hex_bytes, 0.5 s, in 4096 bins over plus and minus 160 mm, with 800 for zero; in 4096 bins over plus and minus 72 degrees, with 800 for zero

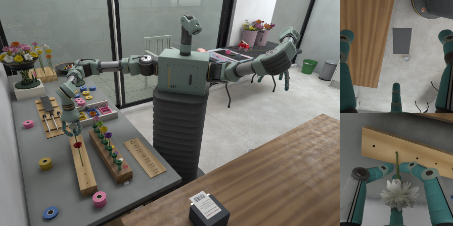R -484 728 982, 0 100 0, 24 0 -97, 14, tips 0 -14 146, 13 7 147, -14 8 146. L 588 452 1129, 0 100 0, -98 0 20, 142, tips 0 82 147, 71 -41 147, -71 -41 147. Base. Camera 858, 2 51 86, 100 -4 0

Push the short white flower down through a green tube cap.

800800800800800800FF68008558017B97D580384D7D88037FF7FC802800800800000800800800800800800800800800800800800
